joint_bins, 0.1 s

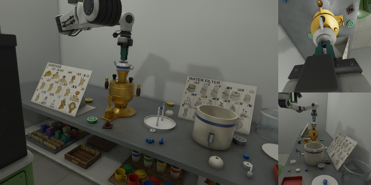R joints -74 81 80 110 -85 -102 55, 716 140 363, 0 1 -100, -100 -1 0, 15. Torso joints 512. Base. Camera -214 -447 469, 86 43 -28, 46 -88 9

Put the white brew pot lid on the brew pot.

128 128 129 128 128 129 128 1 128 128 128 128
